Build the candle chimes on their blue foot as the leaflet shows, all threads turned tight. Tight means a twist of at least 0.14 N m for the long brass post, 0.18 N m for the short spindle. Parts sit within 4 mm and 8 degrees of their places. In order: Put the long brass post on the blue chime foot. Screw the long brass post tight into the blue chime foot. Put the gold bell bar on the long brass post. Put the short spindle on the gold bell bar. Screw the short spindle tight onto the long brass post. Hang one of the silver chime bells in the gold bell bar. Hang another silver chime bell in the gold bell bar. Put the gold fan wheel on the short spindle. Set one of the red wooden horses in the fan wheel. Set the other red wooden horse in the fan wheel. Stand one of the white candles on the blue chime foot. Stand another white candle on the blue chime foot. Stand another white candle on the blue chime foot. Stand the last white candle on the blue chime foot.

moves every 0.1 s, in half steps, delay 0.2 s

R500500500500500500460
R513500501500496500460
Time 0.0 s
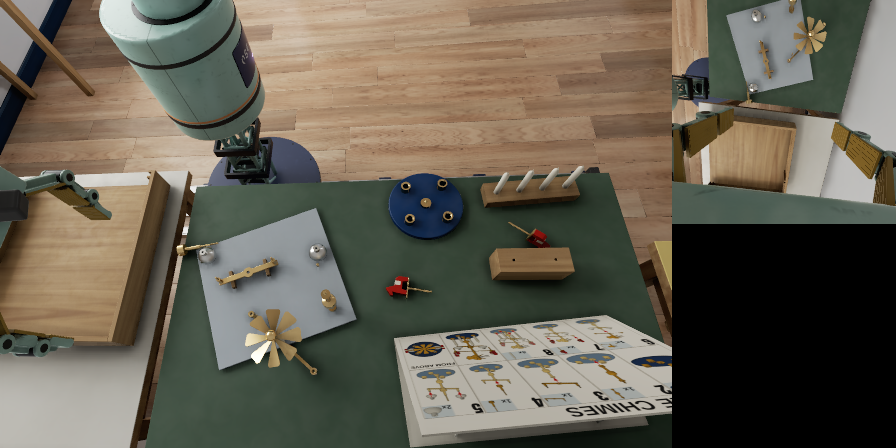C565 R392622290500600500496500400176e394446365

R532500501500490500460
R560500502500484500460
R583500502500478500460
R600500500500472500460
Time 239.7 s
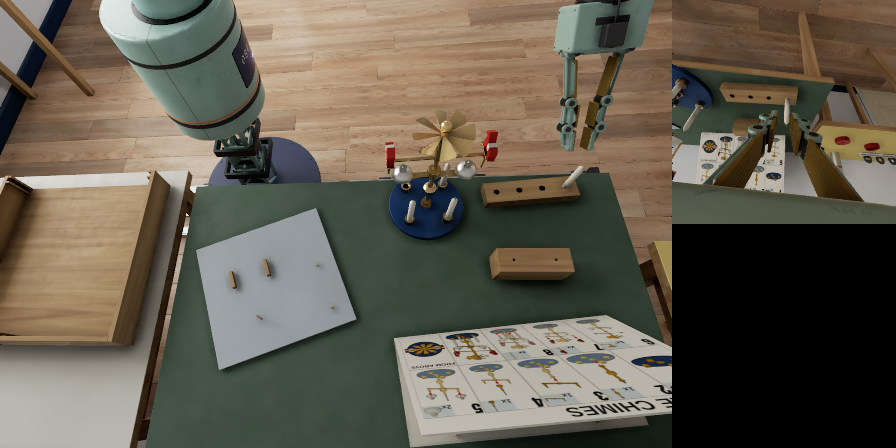C565 R606668365501577436600499499024e538508430

R502514489
hold
hold
hold
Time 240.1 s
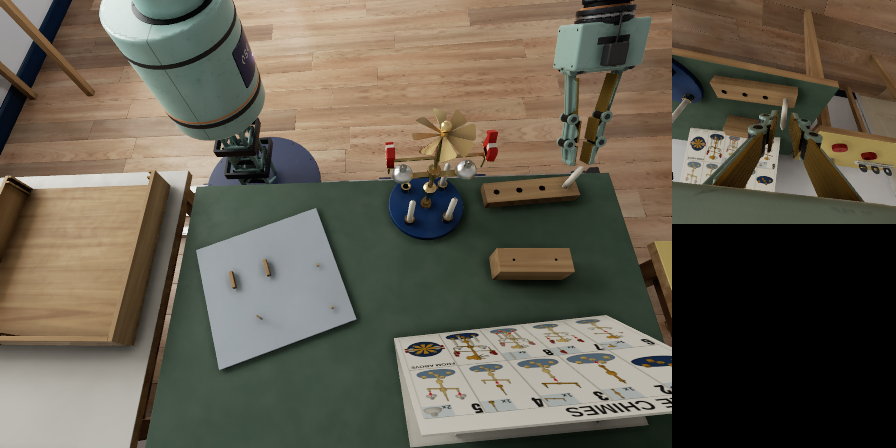C565 R607672361501577436600500502024e539511428

R500508493
R501516487
R502522482
R500522481
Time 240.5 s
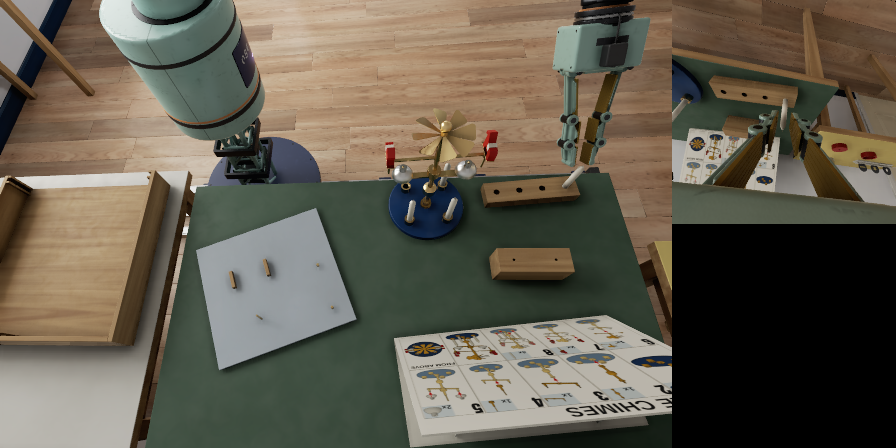C565 R607673360502577436600500503024e540512427

R499520483
R500514488501500498500
R500506496
R501502498
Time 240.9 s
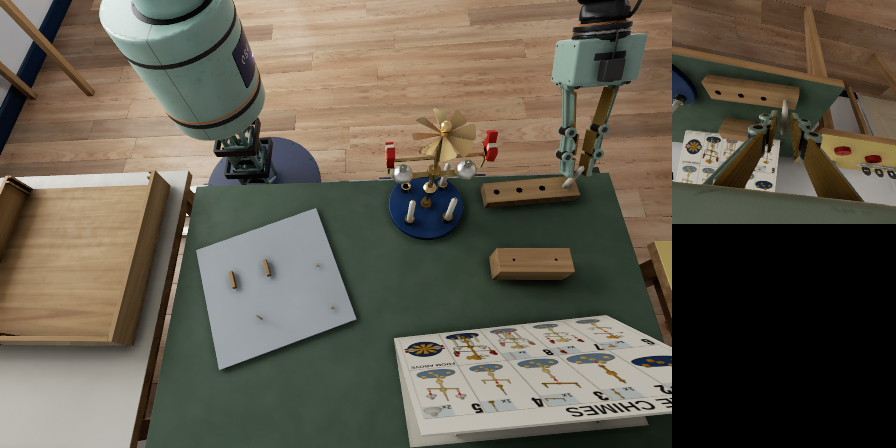C565 R607678356501577436600500502024e541515424

hold
R500500500500500500484
hold
hold
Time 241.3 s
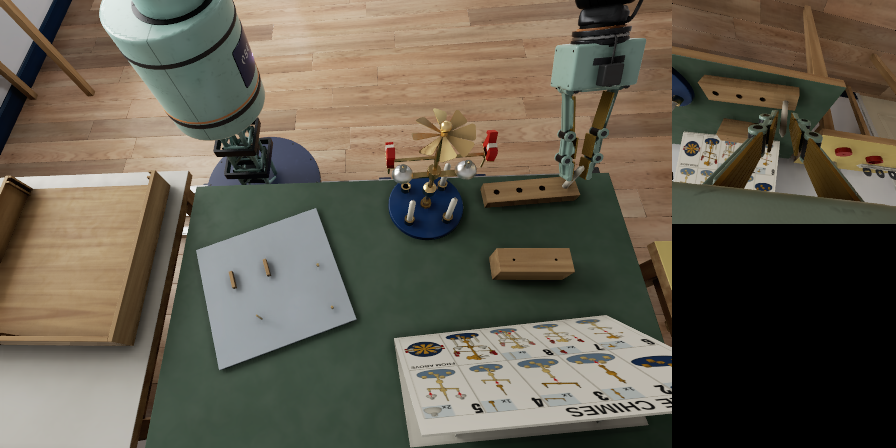C565 R607678356502577436600499502024e541515423

hold
hold
hold
R500500500500500500497
R500500500500500500497
R500500500500500500504
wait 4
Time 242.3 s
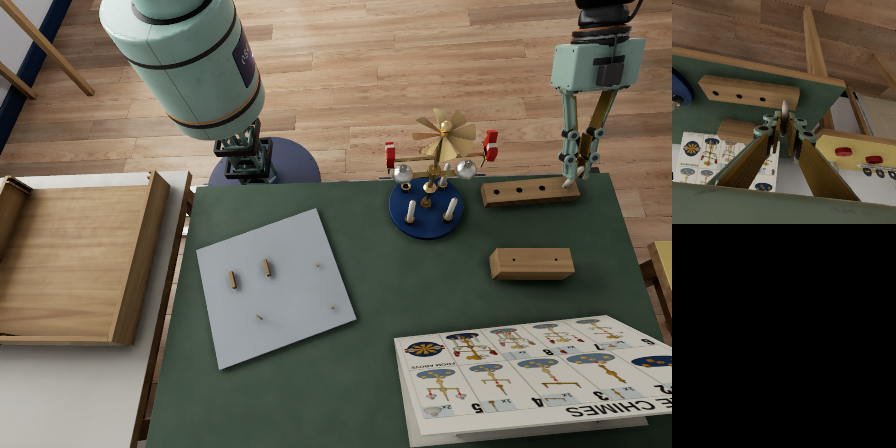C565 R607678356502577436600499502011e541515423

R500480500
R499458502
R495438504
R487432511502504501500
R462442528502508501500
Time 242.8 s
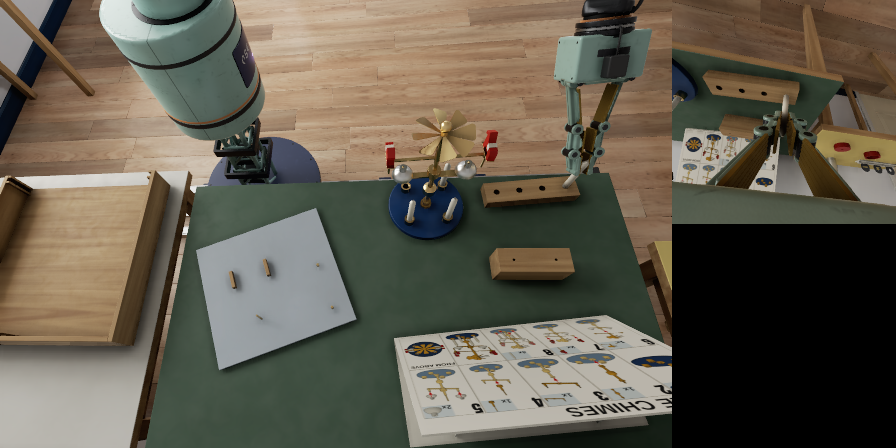C565 R607670356503577436600499503011e538509424

R437464546501514503500
R422486555501516503500
R414498560501518503500
R406500558501520505500
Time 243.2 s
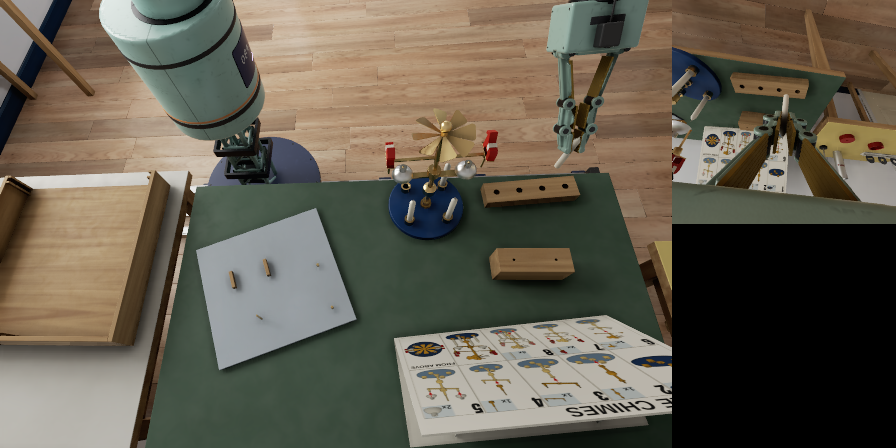C565 R595661365499577437600498496011e532497430

R405500552501522505500
R402504538502524504500
R397504526502522504500
R392502511503522507500
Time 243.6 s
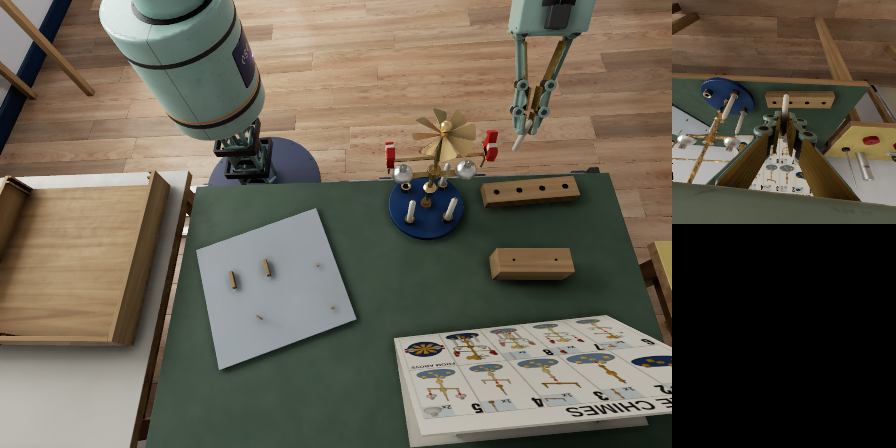C565 R575661376491577437598497482011e529491436

R390502496501524505500
R394502482501524505500
R397504470500522504500
R400504460500520504500
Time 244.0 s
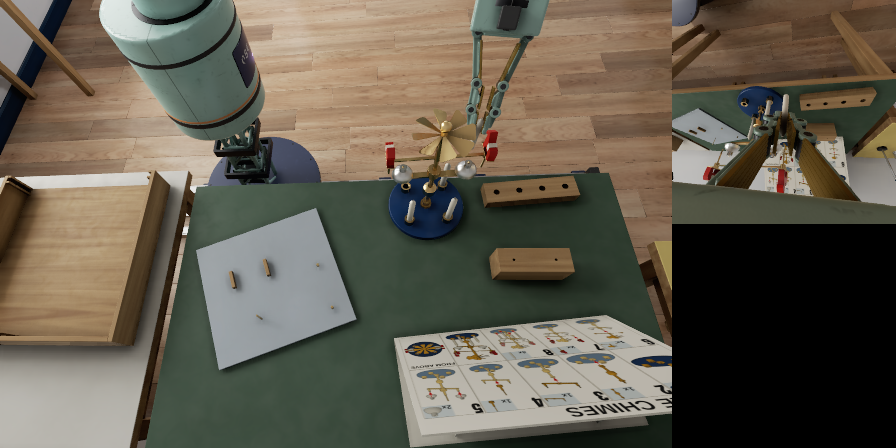C565 R552661376481578440595498468011e525486434

R403504452500520504500
R406504450498518503500
R414508452498516503500
R438520464498512503500
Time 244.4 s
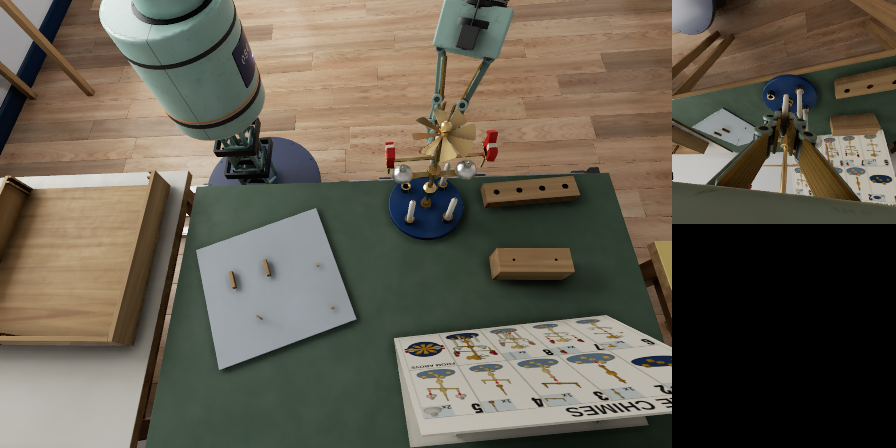C565 R531662367473577443590499456011e521483423

R462534477498508503500
R485538491
R494532499
R500518500
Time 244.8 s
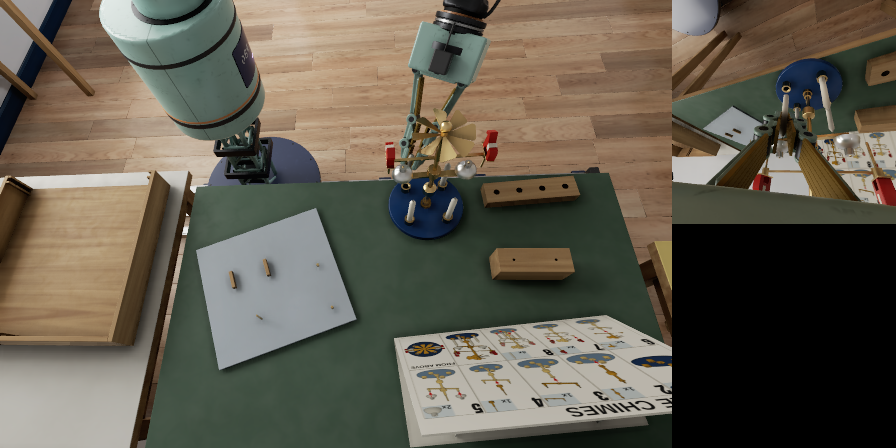C565 R521668361468576444587500451011e523488416

R500506500501500498500
hold
hold
hold
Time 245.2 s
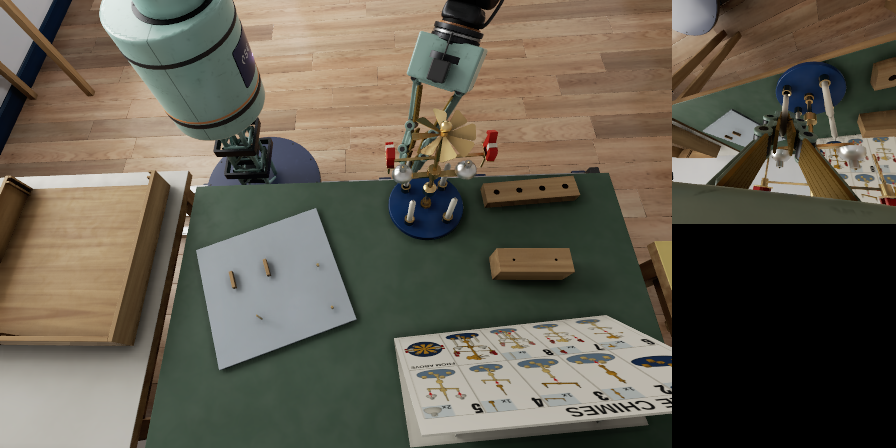C565 R521670362468577444587500451011e524490416

R500508500
R500514500501500498500
R500516500
R500514500
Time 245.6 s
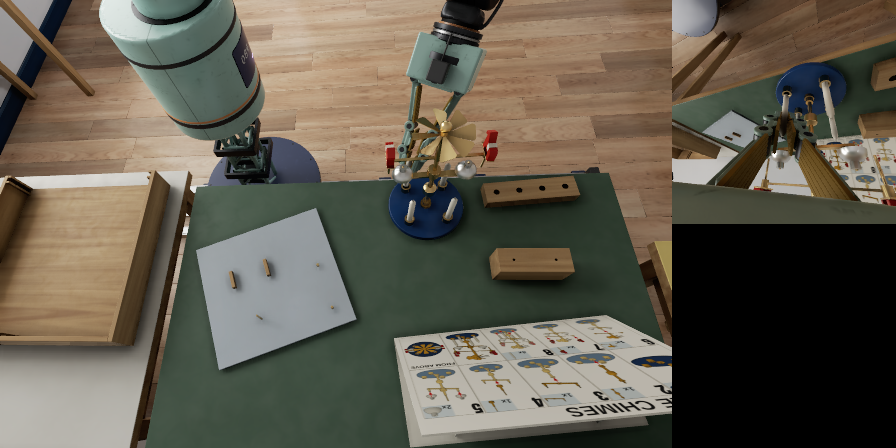C565 R521672361468577444587500450011e525491415

R500514500
R500514500
R500514500
R500512500
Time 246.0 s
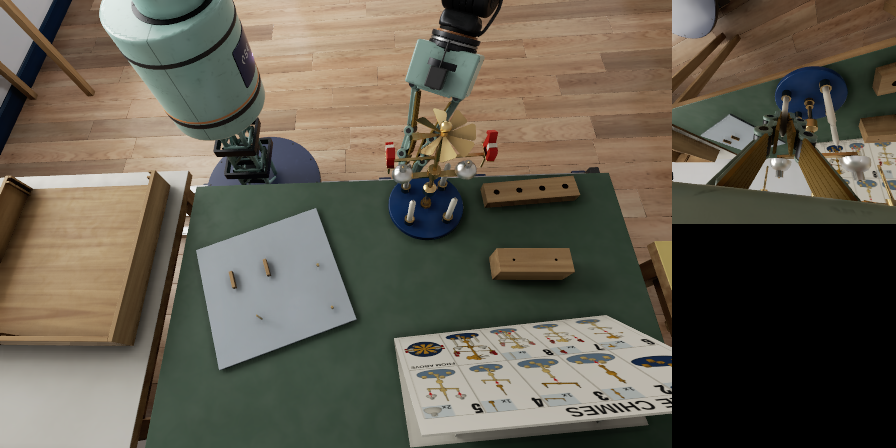C565 R521675362469577444587500450011e527494415

R500508500
hold
hold
R500502500500500500510
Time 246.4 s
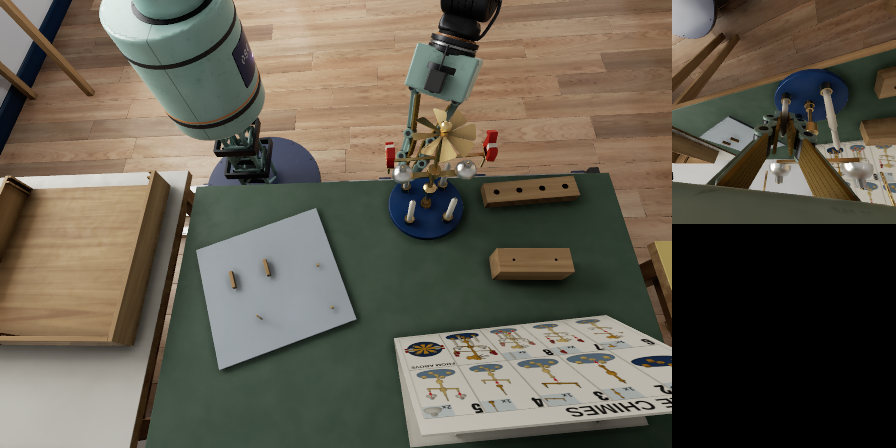C565 R521677362469577444587499451011e528495415

R500502500500500500509
hold
hold
hold
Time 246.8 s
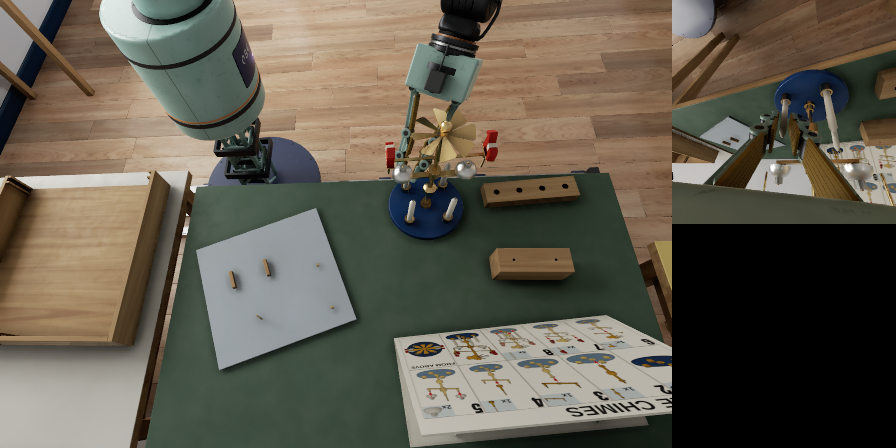C565 R521677362469577444587500451020e528496415

hold
hold
R505486510
R513470522
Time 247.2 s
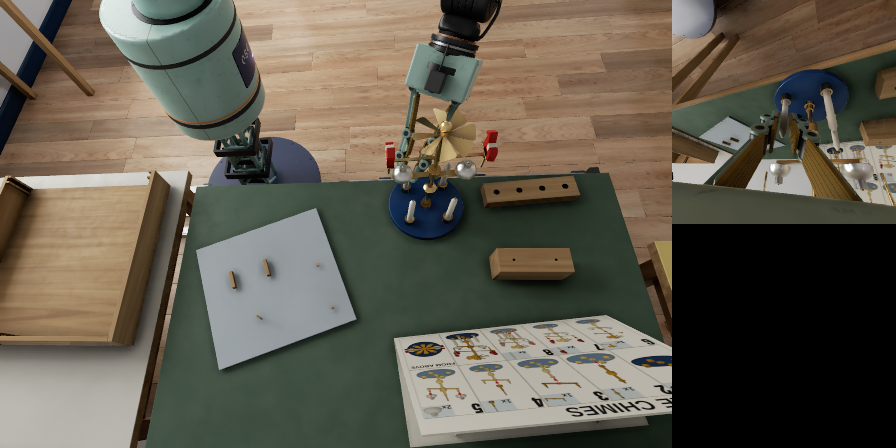C565 R521677362469577444587500451020e528496415

R519454535
R521446543500502500507
R514444558
R504446570502500501535
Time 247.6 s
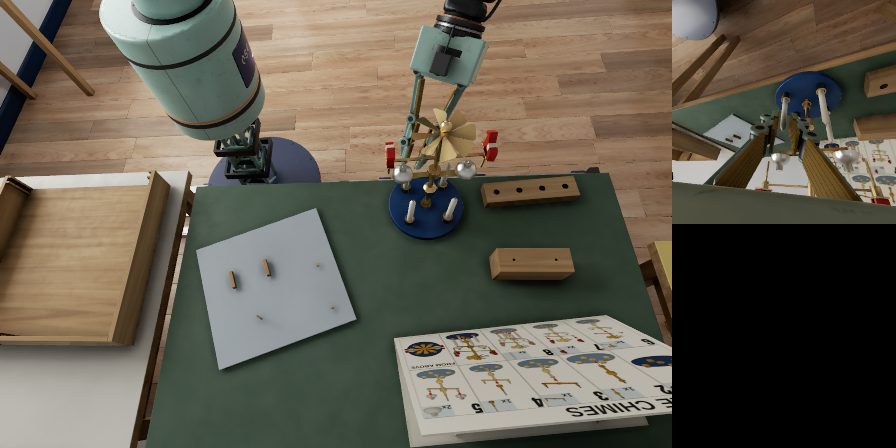C565 R525668368469577444587499451020e524488422

R492448582
R485450587501502503523
R486456580
R489464568501502503500
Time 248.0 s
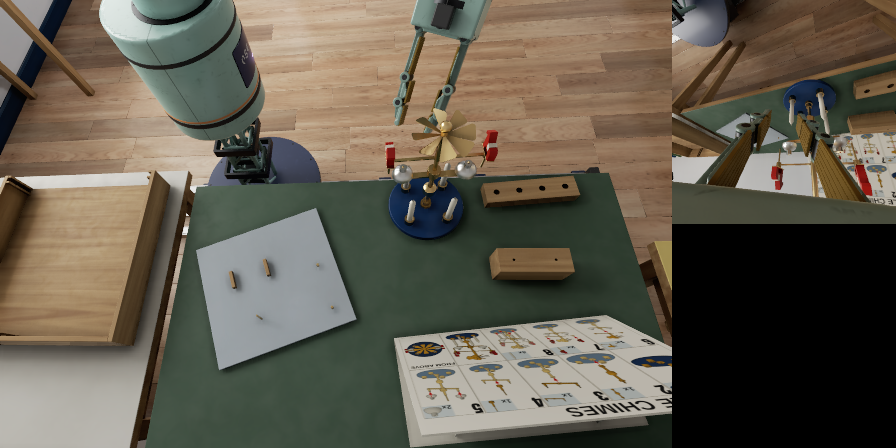C565 R524656386470577444587499451060e518477437

R491474549
R494484534
R495494516
hold
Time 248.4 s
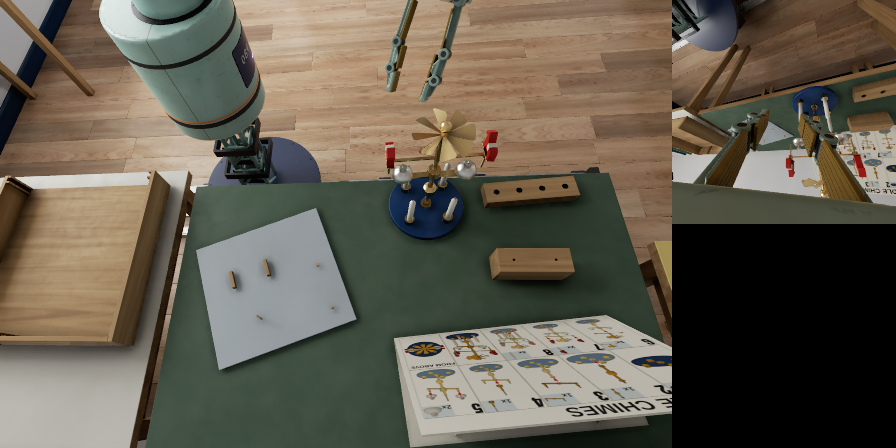C565 R522650397470577444587499451060e514471447

hold
hold
hold
hold
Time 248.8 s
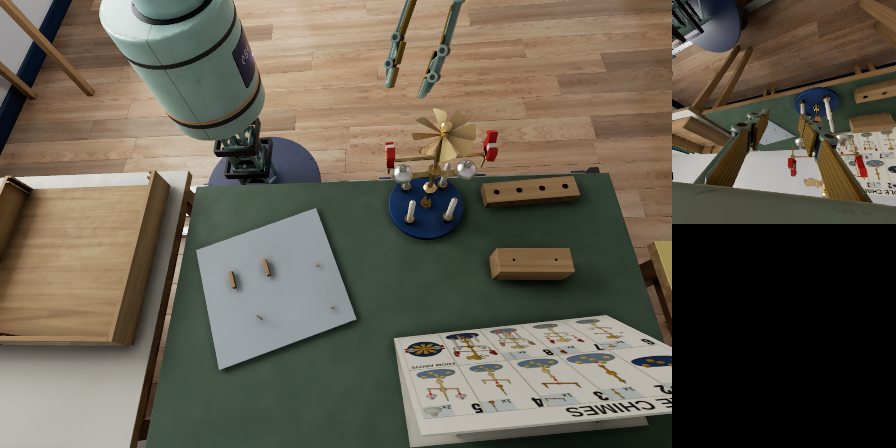C565 R522650398468577444587500450060e514471447

hold
hold
hold
hold
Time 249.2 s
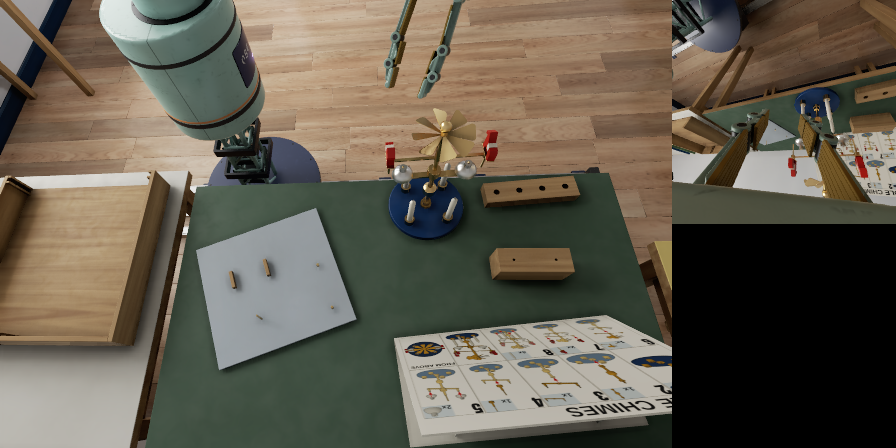C565 R522650398468577444587500450060e515472447

hold
hold
hold
hold
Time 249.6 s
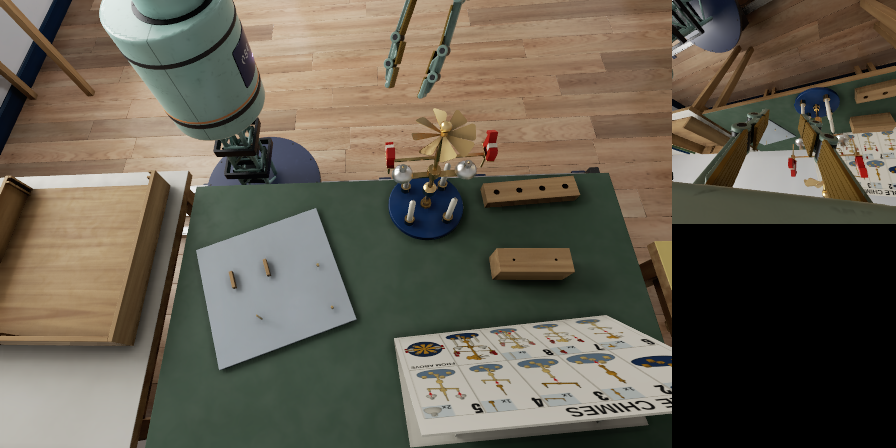C565 R522650398468577444587500450060e515472447

done
